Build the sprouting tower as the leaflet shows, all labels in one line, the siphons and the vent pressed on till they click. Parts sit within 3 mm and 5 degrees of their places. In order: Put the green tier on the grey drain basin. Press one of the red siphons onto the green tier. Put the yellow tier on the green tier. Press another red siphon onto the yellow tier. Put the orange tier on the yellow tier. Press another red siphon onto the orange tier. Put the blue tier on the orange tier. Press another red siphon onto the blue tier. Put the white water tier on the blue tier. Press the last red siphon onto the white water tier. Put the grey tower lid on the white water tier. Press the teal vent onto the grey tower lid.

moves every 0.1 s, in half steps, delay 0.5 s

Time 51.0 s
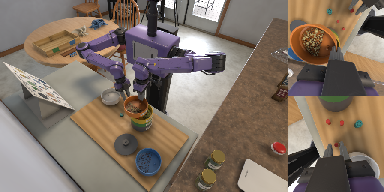C547 R477708433526592470424500435026e399661505 L503674407500600500546500589004e587613409

L500518500
L500514500
L499510502
L499504502
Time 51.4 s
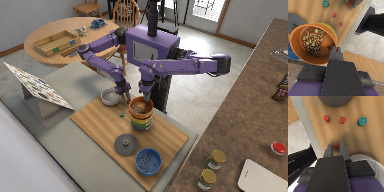C547 R477714433526592470424500435026e399665505 L509678408500600500546500589004e592616410

hold
hold
hold
R500500500500500500474 L500500500500500500520
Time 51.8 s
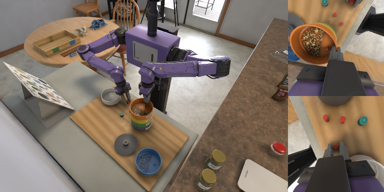C547 R477715433526592470424500435026e399665505 L509681408500600500546500589004e592618409

hold
hold
hold
R500490500 L500492500
R500474500 L500476500
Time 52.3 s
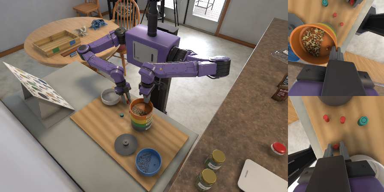C547 R477715433526592470424500435025e399665505 L509681408500600500546500589006e592618409

R502448499500492500500 L502458494500498500500
R507420496500480500500e499464487 L504444485500496500500
R516396488500466500500e510454472 L509446461500488500500
R525382476500452500500e517450459 L514458431500476500500
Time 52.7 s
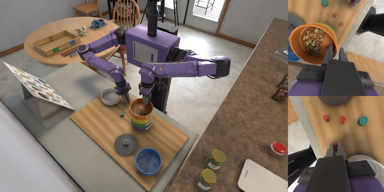C547 R477714433526592470424500435014e399665505 L509681408500600500546500589024e592618409

R537380462500444500500e533446440 L520478402500462500500
R549384451500440500500e549450426 L526496383500450500500
R560394440500440500500e569456415 L528512375500444500500e499506496
R567406429501438498500e587460408 L528522373501440498500e485508486
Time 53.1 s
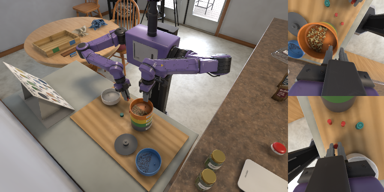C547 R478702433529591472431500427014e399658503 L509672405500600500543500590024e593615411

R573428420501440498500e606468408 L528532375499440498500
R577448413498442499500e626474410 L526540374498438499500
R577474415498446499500e632486424 L526546374498438499500
R568498425498454499500 L525552376498438499500
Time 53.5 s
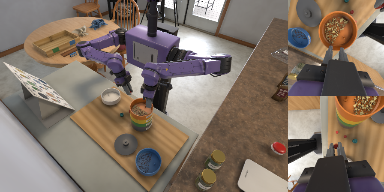C547 R487679423538592487466500406014e407649490 L513670383499600500512500599024e593616411

R551512443498464499500 L526556381498440499500
R530516465496478499500 L523560384498440501500
R515514481498488499500 L522564390496440501500
R507510489498494501500 L521566394496440499500
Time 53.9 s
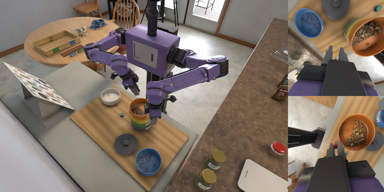C547 R499670409540591501499501400014e429644474 L517676363500600501479499598024e588618407

R502506492 L518566403496446499500
R501504496 L516560417498452499500
R500502500500500500500 L512548439498464501500
L506532462498476501500
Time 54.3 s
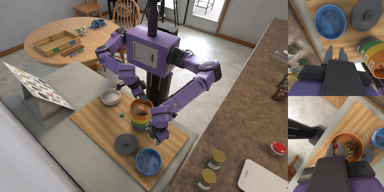C547 R507672401540591507517500401014e444643468 L522688339500600501440499580024e578622402

L502520478498486499500
L501512488498492499500
R500500500
hold
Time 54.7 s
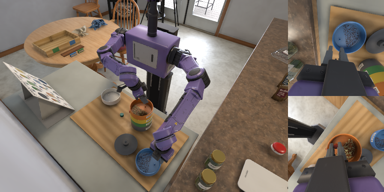C547 R507673400540591507518500402014e446643467 L524698326500600501422499562024e565631398

hold
L500500500
hold
hold
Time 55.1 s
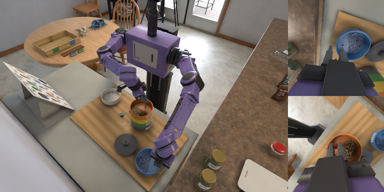C547 R507673400540591507518500402014e445643467 L525700323500600500418500557024e562634397

R498514499 L498512501
R498530499 L496526501
R498542499 L496540501
R499544498 L498544499
R500538500e496528499 L500540500
R500528500 L502530501
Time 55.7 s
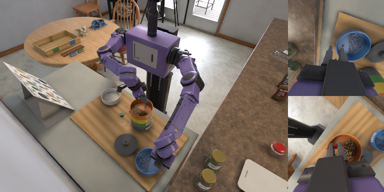C547 R507673400540591507518500402014e445643467 L525701323500600500418500557024e562634397

R501516502 L499518502
L499506502
hold
hold
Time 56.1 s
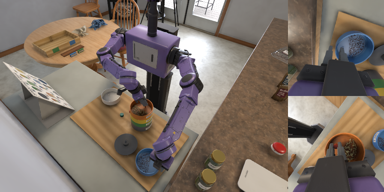C547 R507680400540591508518500402014e444648468 L524707323500600500418500557024e561638397

hold
R500510500 L500500500
R498520499
R498524499
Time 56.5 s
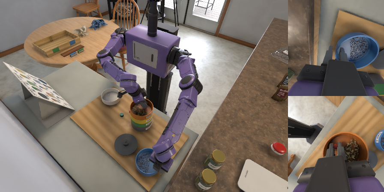C547 R507683400540591507518500402014e444649468 L524711323500600500418500557024e561638397

hold
R498514499
R498506499
R498504499
hold
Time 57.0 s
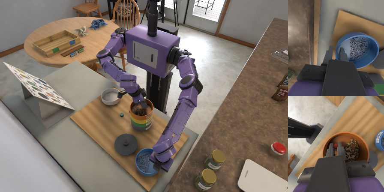C547 R507684400541591507518500402014e444650468 L524710323500600500418500557024e561638396

hold
R500500500500500500500
hold
hold
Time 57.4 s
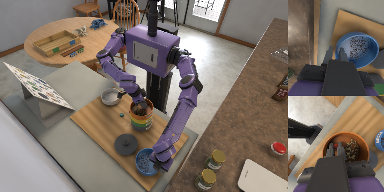C547 R507684400541591507518500402014e444650468 L524711323500600500418500557024e561638397

hold
R500500500500500500512 L500500500500500500476
hold
L500500500
hold
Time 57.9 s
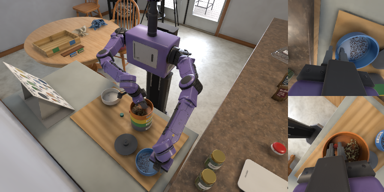C547 R507684400541591507518500402014e444650468 L524711323500600500418500557024e561638397

hold
R499490502499500502500 L500486500
R500476500 L499468502500502500500
R498454501 L493440502500516500500
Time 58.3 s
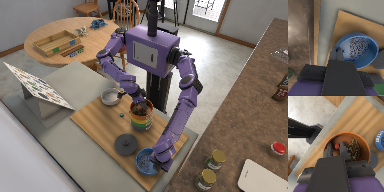C547 R507684400541591507518500402026e444650468 L524711323500600500418500557004e561638397

R497440505500502500500 L485418502500532500500
R481440518500508500500 L476408506500552500500
R463452531500518500500e441486517 L466410510500564500500
R436472547500536500500e396504538 L460416518500572500500
R417492560500550500500 L455420527500574500500
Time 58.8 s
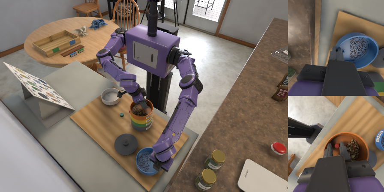C547 R507680400540591507518500402026e444647468 L524706323500600500419500559004e561636397

R408518566501560498500 L453424537500574500500
R411540567502564499500e376522584 L450426547500574500500
R425566554502564499500e400534579 L449432557500574500500
R442584538502560499500e428538567 L447436564502574501500e517466513
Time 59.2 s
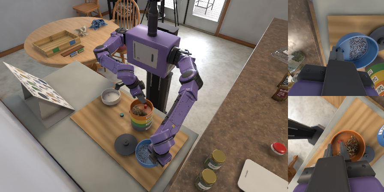C547 R501671404540592503508500400026e435644471 L519690325500600500446500584004e559631398

R465600515502560501500e454540548 L449442573502574501500e520468510
R484610498502558501500e479540525 L449448580502572501500
R502602486502554501500e499534504 L449454590502572501500
R510586480500546500500e508526494 L449462598502574501500
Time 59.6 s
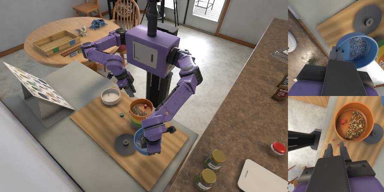C547 R486677416539591487469499405026e412647485 L510677333500600499491501600004e560624400

R513558483498534499500e511518491 L451472605502574501500
R509536488498522499500e508510492 L454482610502572501500
R506518493500512500500e505508495 L460496603502564501500
R503512495500506500500 L467506591502554499500
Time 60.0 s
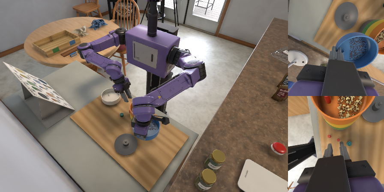C547 R481695417532591475437500422026e407654491 L501667347500600499536501593004e564618403

L478512567502538499500
L487512542502524499500
L492508523502514501500
L497504512502508501500
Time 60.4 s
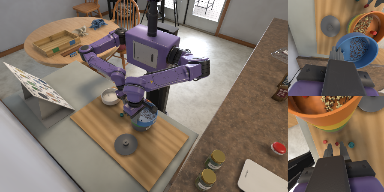C547 R483704414527591469425500434026e408657490 L493663366500600499574501568004e568616404

L498502506
L499502504
hold
hold
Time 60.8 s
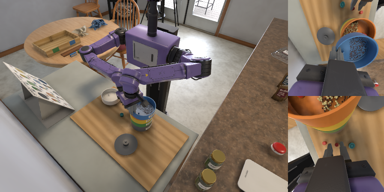C547 R483705414527591469424500435026e409657490 L490665375500600500585500552004e568615404

hold
R498512499 L498500514
R498526501 L497502528
R498540501500502500500 L494506546
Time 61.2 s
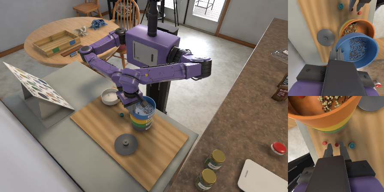C547 R483705414527591469424500435026e409657490 L489665376500600500586500551004e569616404

R498544501 L494512552500498500500
R500540500e501524504 L494516544
R500532500e504522501 L497520526
R500518500 L499522512
L499522504
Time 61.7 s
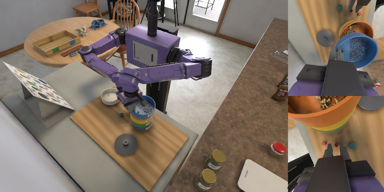C547 R483708414527591469424500435026e409659490 L489665379500600500586500551004e569615404

L499518502
L500514500
L500508500
hold
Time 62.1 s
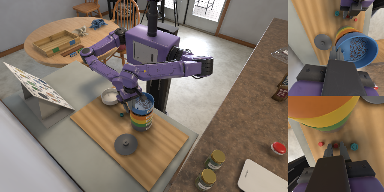C547 R483714414527591469424500435026e409663490 L488669386500600500585500552004e570615404

hold
R500500500500500500474 L500502500500500500520
hold
hold
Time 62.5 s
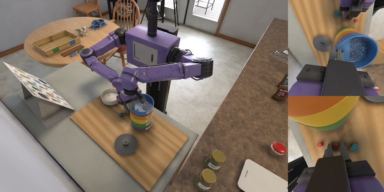C547 R483715414527591469424500435026e409663490 L488672386500600500586500552004e570616404

hold
hold
hold
R500496500 L500496500
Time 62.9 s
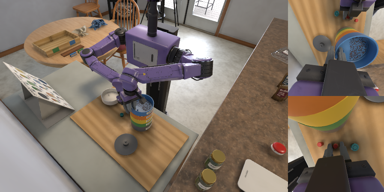C547 R483715414527591469424500435026e409663490 L488672386500600500586500552024e570616404

R499484498 L500482500
R495464497500502500500 L502466501
R486438490500508500500e497466497 L509448496e504486507
R478414484499516502500e495454497 L519438491500498500500e512486509
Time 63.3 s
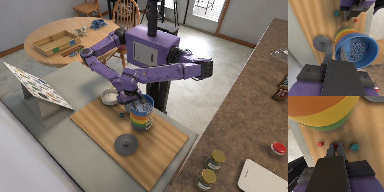C547 R483715414527591469424500435014e409663490 L488672386500600500586500552024e570616404

R473396476500526500500e498440493 L544448477500496500500e529492508
R472386472500532500500e503426490 L566470462500494500500e548502507
R478380467500538500500e512420487 L590500452501494498500e565520503
R483378464502538501500e521420483 L600522444501492498500
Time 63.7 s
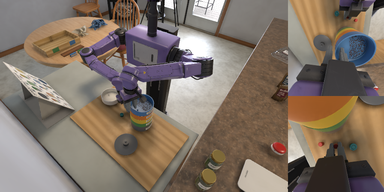C547 R482709413526591468423500437014e409659490 L489667386500600500586500552024e571614405

R492380461502540501500e535416476 L604542443501492498500
R502382455500540500500e547416473 L602556445500490500500
R521392452499538502500e563420467 L597566448500490500500
R539406446498538501500e579428461 L593572448500490500500
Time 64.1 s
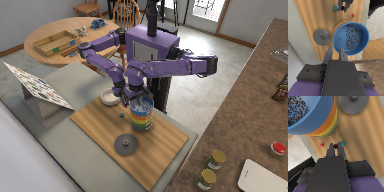C547 R477690408520591464412500452014e409647489 L499661380500600500584500554024e578615406

R562434446499536502500e594442457 L588578451501492498500
R577464446498534499500e603458455 L580580455501492498500
R579494455498532499500e600476459 L568576463
R572514464498528499500e587490468 L556568470498494499500
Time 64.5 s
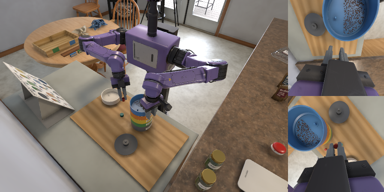C547 R478666399509592461402500478014e417632484 L519672368499600500580500560024e592623406

R549522478498520499500 L536548481
R530520489498512499500 L522530489498496499500
R511516497498506499500 L510516494
R502512499 L503510497
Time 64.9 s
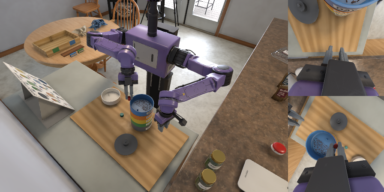C547 R489660391501592460400500497014e435623476 L532684361500600501578499563024e601632408

hold
hold
R502502501 L502500501
hold
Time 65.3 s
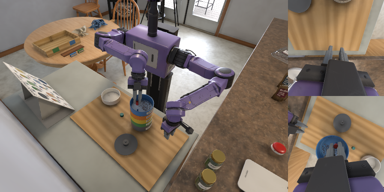C547 R496663388497591460400500507014e443623473 L537691358500600500576500565024e604636409

R499500502500502500500
hold
hold
R500516500
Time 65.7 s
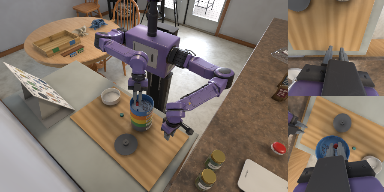C547 R496664387497591459400500507014e443624473 L537692357500600500576500565024e604636409

R500530500
R500542500e491522494
R500542500
R500538500
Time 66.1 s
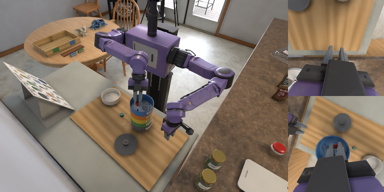C547 R496664388497591459400500508014e443623473 L537692357500600500576500565024e604636409

R498530499
hold
R500506500
hold
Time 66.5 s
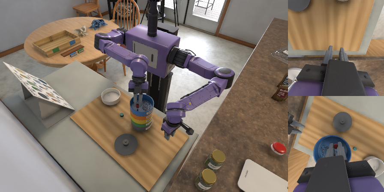C547 R496670387497591460400500508014e442626472 L537692357500600500576500565024e604636409

hold
R499510502
R499520502
R498524499
